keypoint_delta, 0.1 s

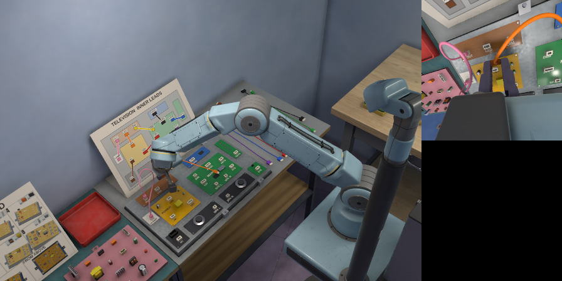R -269 1225 1038, -22 94 25, 78 1 63, 15. Base. Camera 1343, -5 71 70, 100 7 0

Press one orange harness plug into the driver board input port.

R505533480476480534450480518 B500500500
